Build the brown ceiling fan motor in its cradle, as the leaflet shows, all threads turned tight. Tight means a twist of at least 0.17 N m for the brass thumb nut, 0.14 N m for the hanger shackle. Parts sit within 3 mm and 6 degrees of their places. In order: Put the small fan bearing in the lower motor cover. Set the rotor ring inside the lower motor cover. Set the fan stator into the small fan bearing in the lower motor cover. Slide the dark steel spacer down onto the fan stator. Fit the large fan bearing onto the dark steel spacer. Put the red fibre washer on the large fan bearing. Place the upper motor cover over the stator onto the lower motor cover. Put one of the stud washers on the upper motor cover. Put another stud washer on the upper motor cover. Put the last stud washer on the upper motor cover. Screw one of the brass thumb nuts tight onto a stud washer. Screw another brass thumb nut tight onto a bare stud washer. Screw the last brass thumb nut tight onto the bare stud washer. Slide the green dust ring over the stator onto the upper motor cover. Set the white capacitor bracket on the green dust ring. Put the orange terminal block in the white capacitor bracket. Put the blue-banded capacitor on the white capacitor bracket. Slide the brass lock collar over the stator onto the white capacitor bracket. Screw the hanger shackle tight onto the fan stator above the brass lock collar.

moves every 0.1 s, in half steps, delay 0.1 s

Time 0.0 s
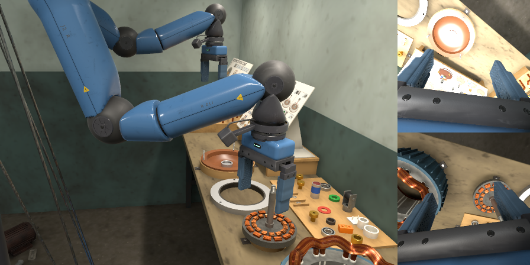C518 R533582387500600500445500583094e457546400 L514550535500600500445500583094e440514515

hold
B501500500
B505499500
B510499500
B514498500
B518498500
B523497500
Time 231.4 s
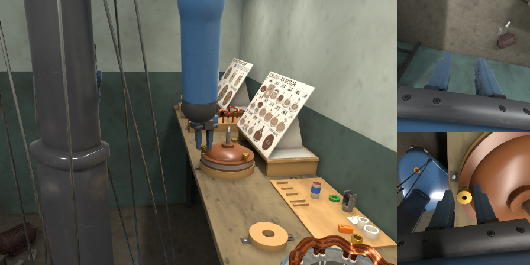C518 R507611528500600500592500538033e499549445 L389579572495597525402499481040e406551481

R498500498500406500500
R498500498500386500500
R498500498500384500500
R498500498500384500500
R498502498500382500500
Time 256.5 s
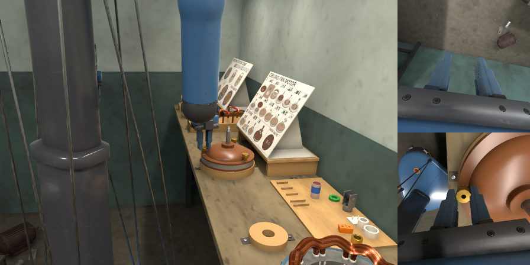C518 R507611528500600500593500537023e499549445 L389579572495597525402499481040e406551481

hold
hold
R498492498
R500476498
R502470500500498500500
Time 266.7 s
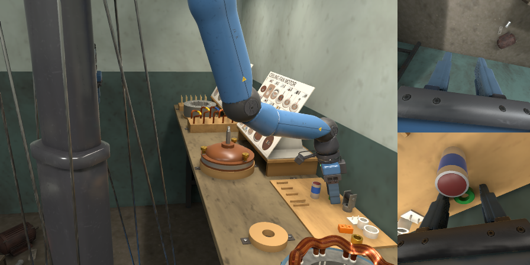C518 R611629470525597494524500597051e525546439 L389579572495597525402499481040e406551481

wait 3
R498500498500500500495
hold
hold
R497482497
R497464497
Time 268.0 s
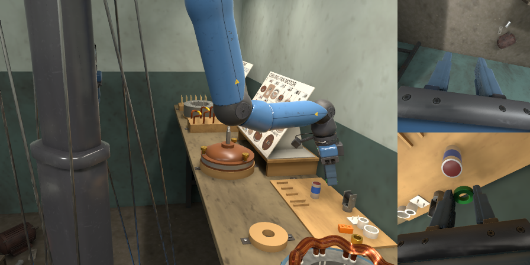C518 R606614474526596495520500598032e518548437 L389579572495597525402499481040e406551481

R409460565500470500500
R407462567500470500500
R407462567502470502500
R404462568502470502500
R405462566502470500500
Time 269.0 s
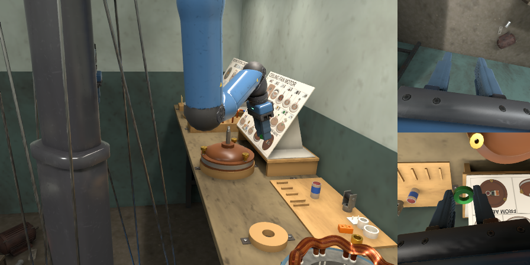C518 R555590513524596511461500592032e502551435 L389579572495597525402499481040e406551481

R407462567500472500500
R419466557500474502500
R432474548502478502500
R449484533502484500500
R469496520500490500500
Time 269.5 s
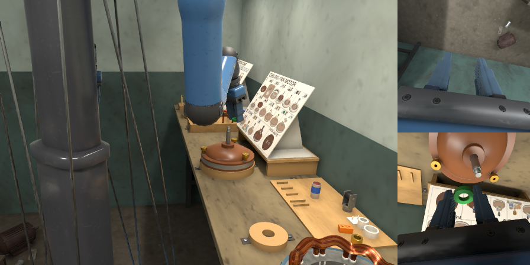C518 R535581528521596515442500581032e502550442 L389579572495597525402499481040e406551481

R483516511500494500500
R491532502
R494532499
R497524497
R498514498
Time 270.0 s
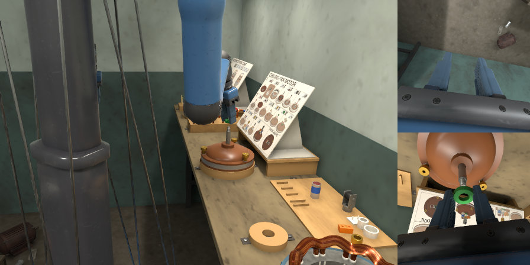C518 R530585532521596516438500578032e501550443 L389579572495597525402499481040e406551481

hold
hold
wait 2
R499502496
R499506496
R499510496
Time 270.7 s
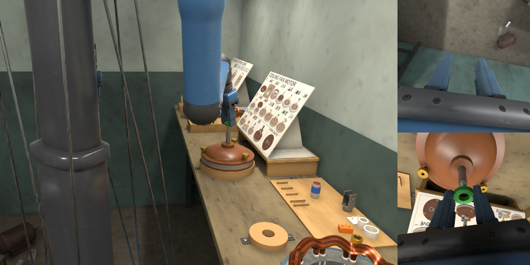C518 R530587532521596517438500578032e501550442 L389579572495597525402499481040e406551481

R497512497
R497512497
R498510498
R498510498
R498512498
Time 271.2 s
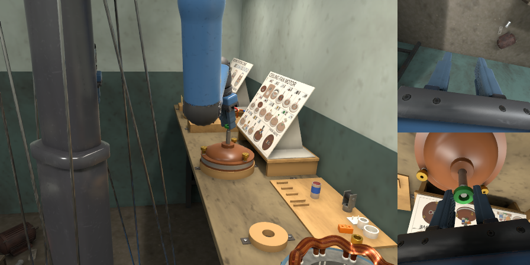C518 R530590532521596517438500578032e501550441 L389579572495597525402499481040e406551481

R498512498
R498512498
R498512498
R499510496
R497510495
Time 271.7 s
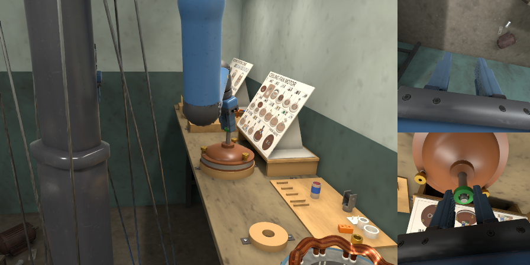C518 R530593532521596517438500578032e501550441 L389579572495597525402499481040e406551481

R497510497
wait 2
R498500498
hold
R498508498
R498524498
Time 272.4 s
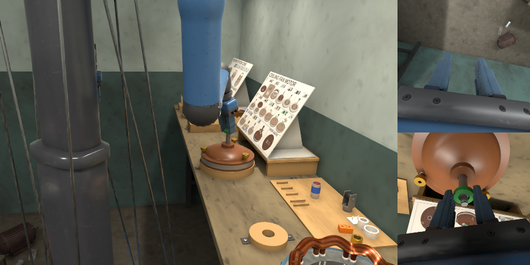C518 R530594532521596517438500578032e500550441 L389579572495597525402499481040e406551481

R499536496
R498542498
R498538498
R498528498
R498516498500500500510
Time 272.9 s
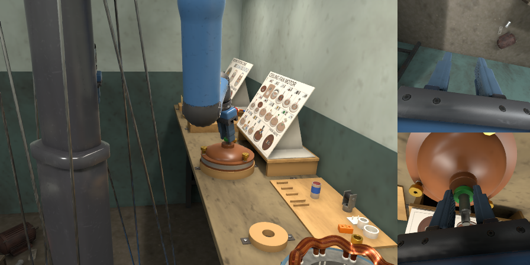C518 R530603532521596516438500578031e500550440 L389579572495597525402499481040e406551481

R498506498500500500509
hold
hold
hold
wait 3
R497482497
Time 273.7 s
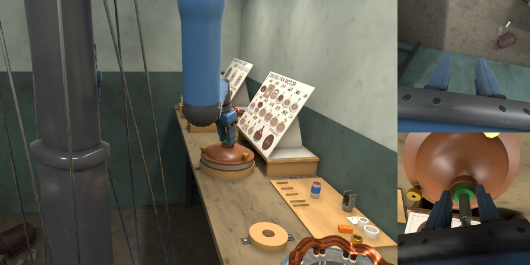C518 R530605532521596516438500578040e500550440 L389579572495597525402499481040e406551481

R493466494
R481466483
R472476471500500500531
R476488462
R492500453500504502500
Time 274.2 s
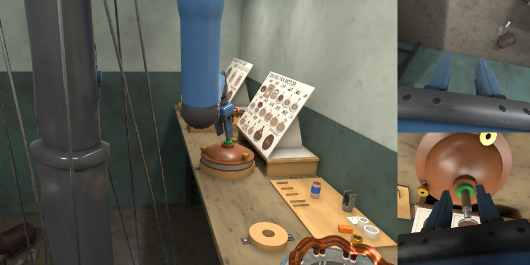C518 R526598528521596517438500578040e499551437 L389579572495597525402499481040e406551481

R524508442500508502500
R553512432500510502500
R573514422498512502500
R584514413498514502500
R587514409500514502500
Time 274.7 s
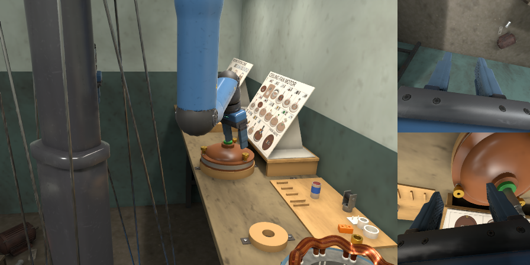C518 R541600507520597513446499584071e496551422 L389579572495597525402499481040e406551481

R587514407498514502500
R587514407498514502500
R589516408498514502500
R589516408498514502500
R589514408498516502500
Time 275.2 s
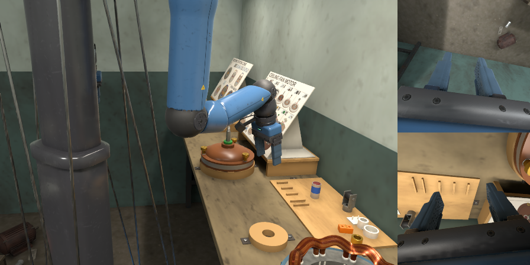C518 R562604484518598510456499590071e491551420 L389579572495597525402500481040e406551481

R591514406498516502500
R591516406498514502500
R591514408498514502500
R589514408497514503500
R589514408497514503500
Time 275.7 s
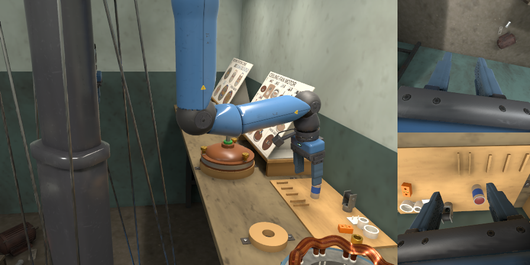C518 R587608459517598507469499595071e497551426 L389579572495597525402500481040e406551481

R591512408498514502500
R589512410498514502500
R584512411498514502500
R570512426498512502500
R554516443498510502500
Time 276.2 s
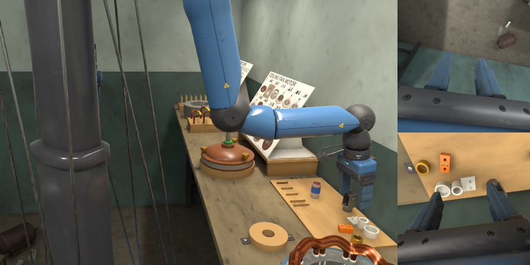C518 R610611435515599504482499598071e517549427 L389579572495597525402500481040e406551481

R535530465
R514542483
R503542495
R500532498
R498516500
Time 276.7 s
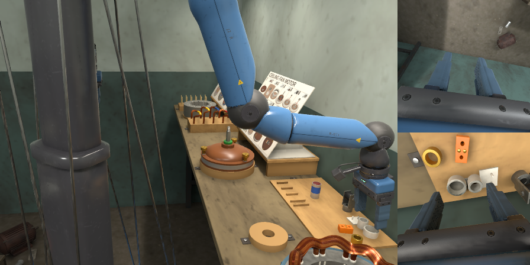C518 R616621428514599502485500599071e527546425 L389579572495597525402499481040e406551481

R498506498
R498502498
hold
R498502498
R498516498
R500528498500500502500
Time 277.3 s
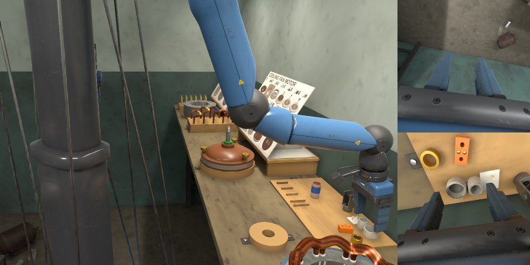C518 R616622428514599502485500599071e528546426 L389579572495597525402499481040e406551481

R498530498
R498524498
hold
R498502498
R497500497502500500488
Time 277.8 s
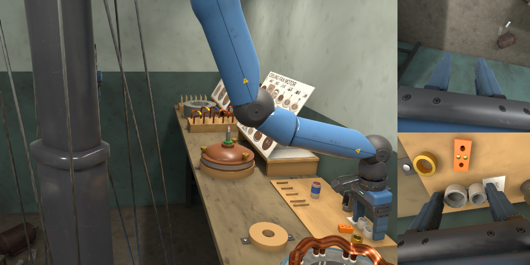C518 R617628428513599502485500599071e530545426 L389579572495597525402499481040e406551481

hold
R498500498
hold
hold
hold
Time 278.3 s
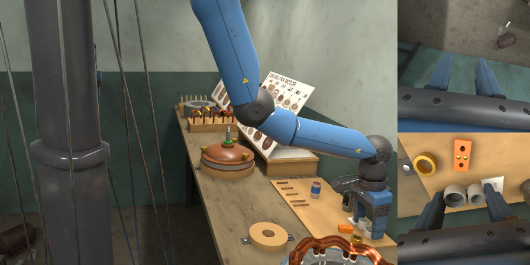C518 R617628428513599503485499599064e531545425 L389579572495597525402499481040e406551481

R498502498500500500494
hold
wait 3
R497482497
R496460499
R492434506
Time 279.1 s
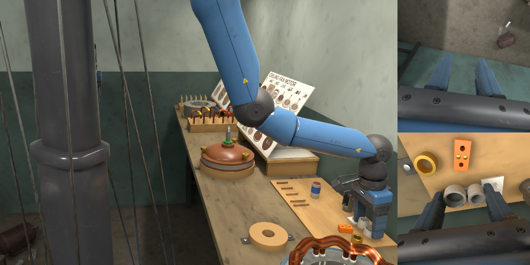C518 R617625428513599503485499599064e529546426 L389579572495597525402499481040e406551481

R482418516
R463420537
R443432559
R429452576500500500500
R419466586
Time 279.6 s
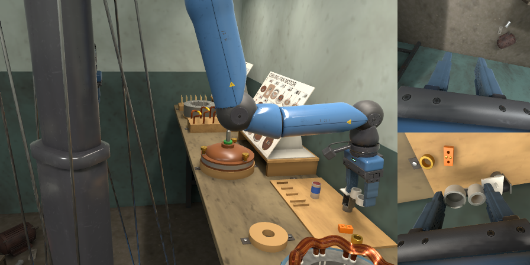C518 R609606437514599502485500599064e519549428 L389579572495597525402499481040e406551481

R415474591
R415474591
R415474591
R415476591
R413476593502500500500
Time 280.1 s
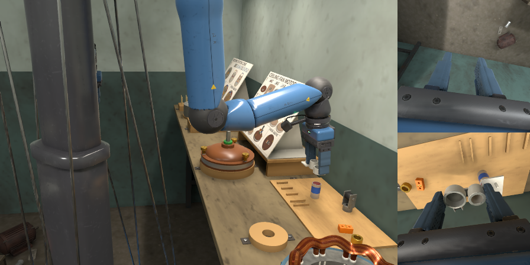C518 R585597465514599502485501599064e501551428 L389579572495597525402499481040e406551481

R413474593
R415474593
R415474593504498501500
R415474593
R415474593
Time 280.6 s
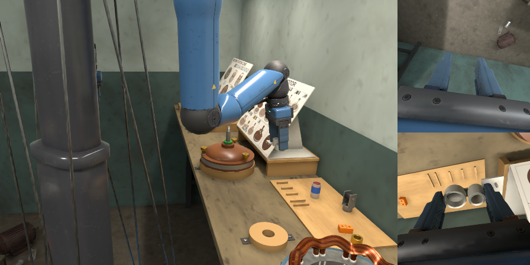C518 R564590489515599502485500599064e499551428 L389579572495597525402499481040e406551481

R413474593504500501500
R415474593
R415474591
R421474586504500501500
R435482569
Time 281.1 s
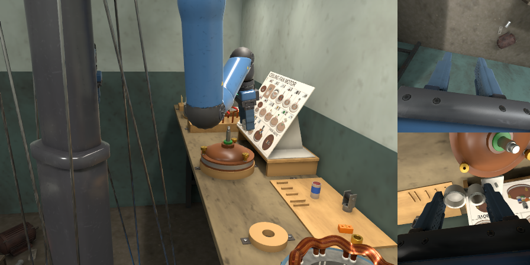C518 R542582515515599504485498599064e503550439 L389579572495597525402499481040e406551481

R452492548
R471512528
R487530511
R494534499498498502500
R497528495493498503500
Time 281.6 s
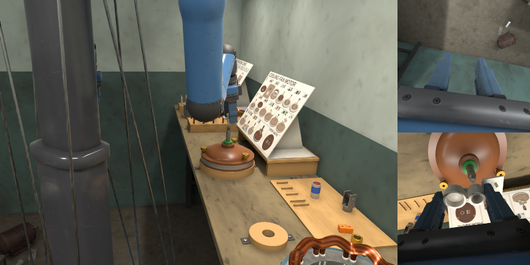C518 R531582527515599505485497599064e502549446 L389579572495597525402499481040e406551481

hold
R498504498
hold
hold
hold
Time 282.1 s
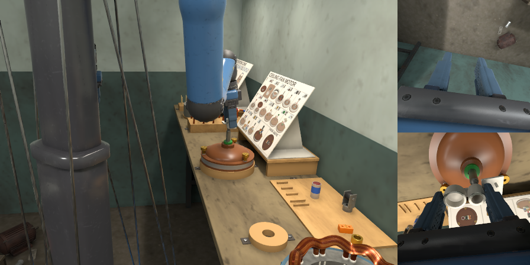C518 R531586527514599502484500599064e503549447 L389579572495597525402499481040e406551481

R498502500
R496506501
R496508499
R498510498
R498510498
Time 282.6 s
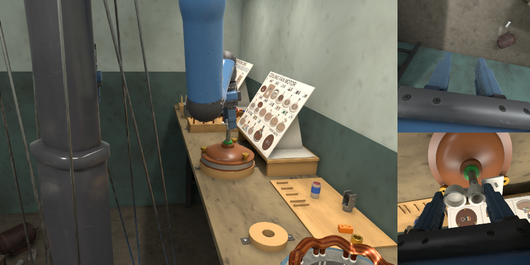C518 R531587527514599502484500599064e503549447 L389579572495597525402499481040e406551481

R498510498
R498512498
R498512498
R498512498
R497510497
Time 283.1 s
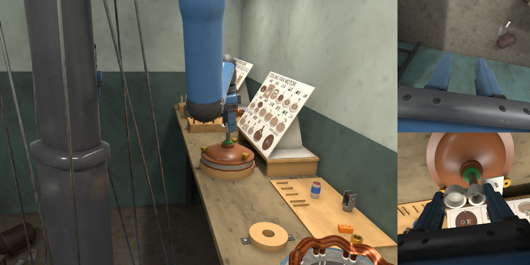C518 R531590527514599502484500599064e502549446 L389579572495597525402499481040e406551481

R497510495
R499512496
R498512498
R498510498
hold
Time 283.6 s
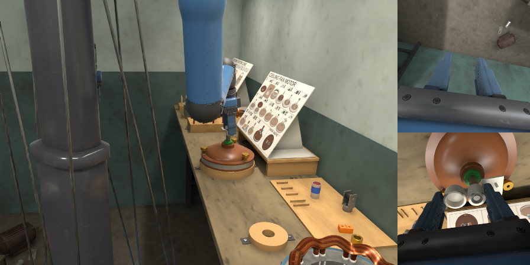C518 R531593527514599502484500599064e502549445 L389579572495597525402499481040e406551481

R498502498
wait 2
R498512498
R498526498
R498532498
R498532498
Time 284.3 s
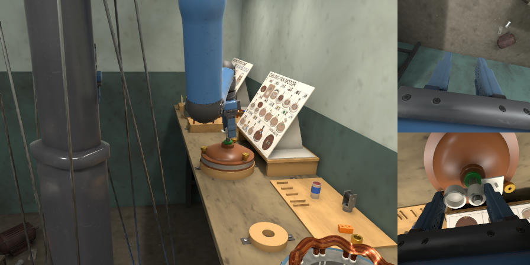C518 R531596527514599502484500599064e502549445 L389579572495597525402499481040e406551481

R498526498
R498518498500500500510
R497510497500500500506
R498502498
hold
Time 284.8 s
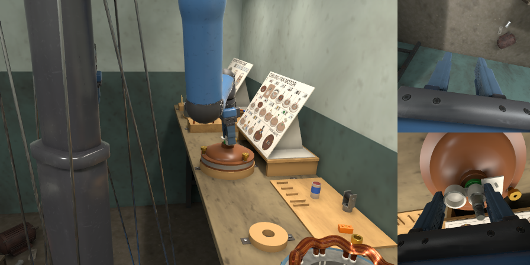C518 R531602527514599502484500599066e502549445 L389579572495597525402499481040e406551481

R498500498
hold
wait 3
R498484498
R502466498
R518466500
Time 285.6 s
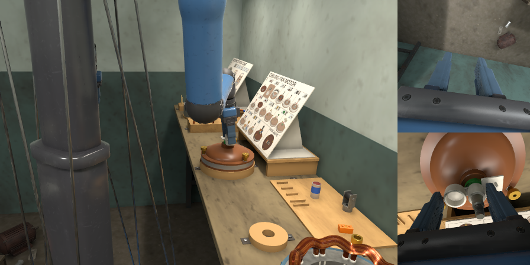C518 R531601527514599502484500599070e502549445 L389579572495597525402499481040e406551481

R534474502
R544488496
R544500488500502500481
R533506481500510500500
R523508472502518500500
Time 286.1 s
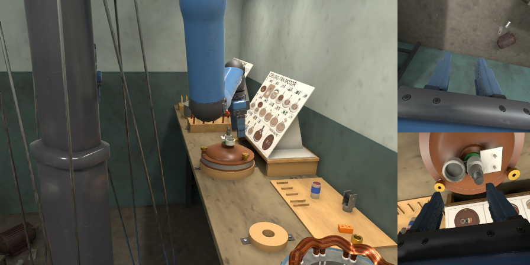C518 R540595527513599502485500599070e505549447 L389579572495597525402499481040e406551481

R527512453502528502500
R538516431502538502500
R551520411502546502500
R560526399501552504500
R563526395499554504500
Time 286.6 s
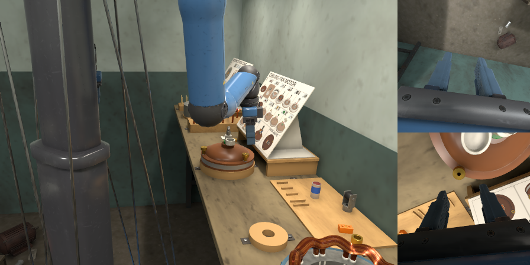C518 R550598512511599500515498599051e504550438 L389579572495597525402500481040e406551481

R563526394500554502500
R563526394502556502500
R561526395502556502500
R561526395502554502500
R565526394502554502500
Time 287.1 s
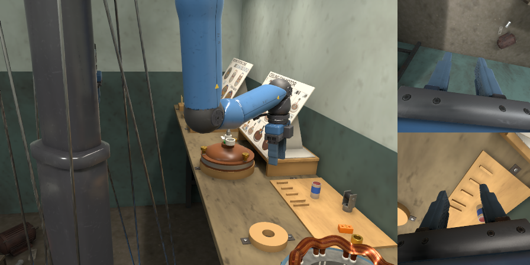C518 R568605483506600497564499577051e501551429 L389579572495597525402500481040e406551481

R565526394502556500500
R565526396502556500500
R567526396502554500500
R567524396502554500500
R562522399504554501500
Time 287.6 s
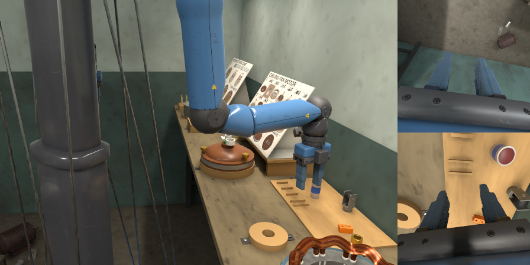C518 R586612454502600497594499534051e506551429 L389579572495597525402500481040e406551481

R558522407502550500500
R548518425502540500500
R536514443502528500500
R523512462500520500500
R513512478498512500500
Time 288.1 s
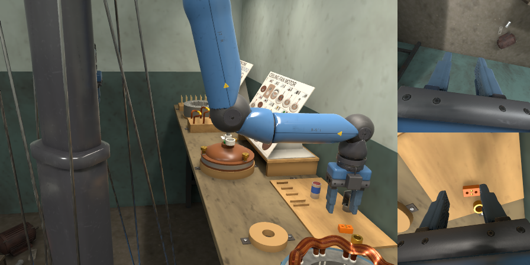C518 R599618432500600500600500493051e518549427 L389579572495597525402499481040e406551481

R505518487498506498500
R502522492500502498500
R499514496
hold
R498502498
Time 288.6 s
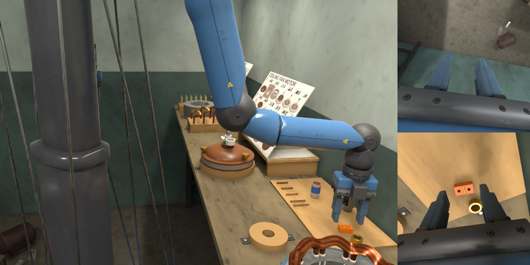C518 R602622429500600500599500487051e520548426 L389579572495597525402499481040e406551481

hold
R498504498
R498516498
R498530498500500502500
R498532498
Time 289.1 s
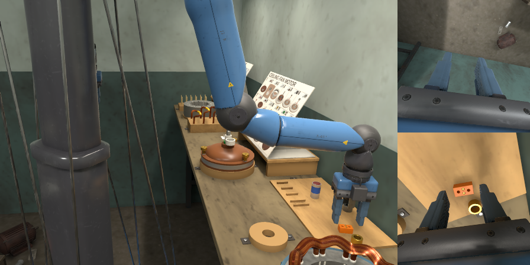C518 R602624428500600500599500487051e521548426 L389579572495597525402499481040e406551481

R498524498
R498514498
hold
hold
R498498498500500500477
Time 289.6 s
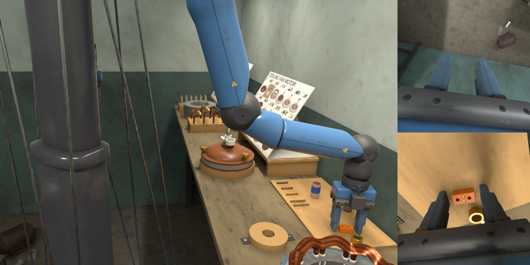C518 R602629428499600500599501487051e523548426 L389579572495597525402499481040e406551481

R498500498
hold
hold
hold
hold
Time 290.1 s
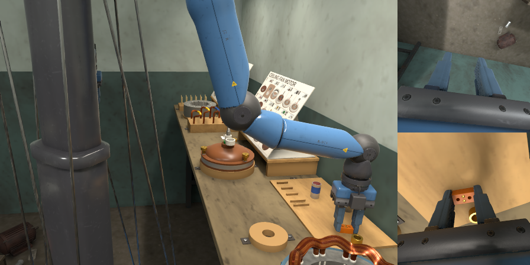C518 R602629428499600500599501487033e523548426 L389579572495597525402499481040e406551481

R498500498500500500494
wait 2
R498484498
R496462499
R493438505
R487424511
R481434520
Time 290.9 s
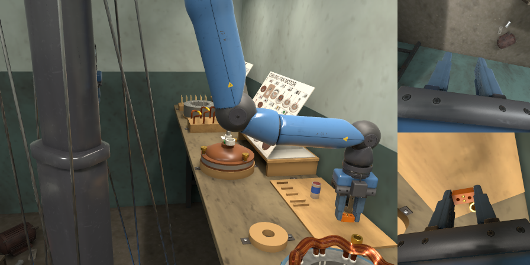C518 R601618430500600500599500487033e520548426 L389579572495597525402499481040e406551481

R480454524502498500500
R483474521502488500500
R489488514500476500500
R485490521500462500500
R476486533500446500500
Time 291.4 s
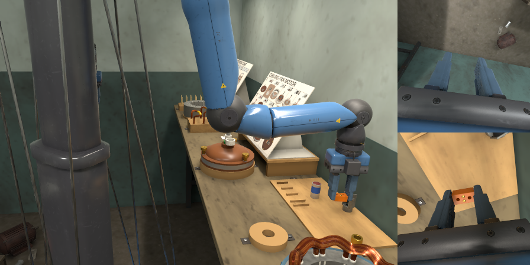C518 R597608436500600500600500500033e515550427 L389579572495597525402499481040e406551481

R462482549500438500500
R452482565500434500500
R446484576502430502500
R443484579502426502500
R445482580502426500500
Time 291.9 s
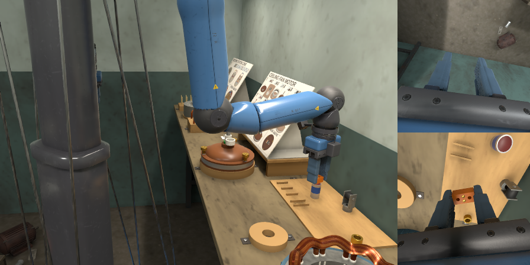C518 R585603453500600499580501560033e507551429 L389579572495597525402499481040e406551481

R445484580502428500500
R445484580502428500500
R443484579502426502500
R442482581500426502500
R444482582500426500500
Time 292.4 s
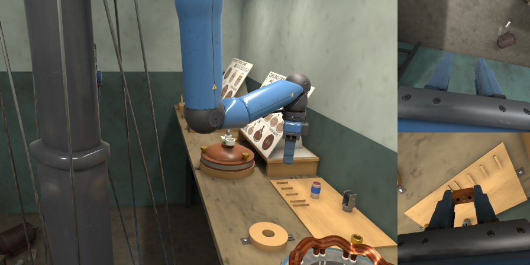C518 R570598476500600499521501598033e502551429 L389579572495597525402499481040e406551481

R444482582502426500500
R444482582502428502500
R444482582502428502500
R444482582502426500500
R444484582502426500500
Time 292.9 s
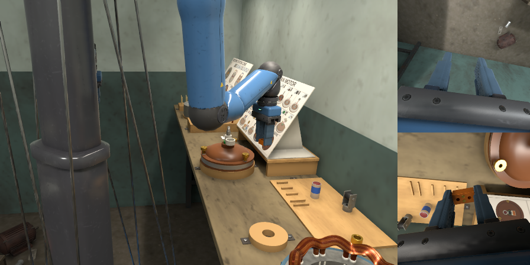C518 R555593500500600499452501588033e504551434 L389579572495597525402499481040e406551481

R444482582502426500500
R444482582500426500500
R445482580500428502500
R445482578500430502500
R448484574502432500500
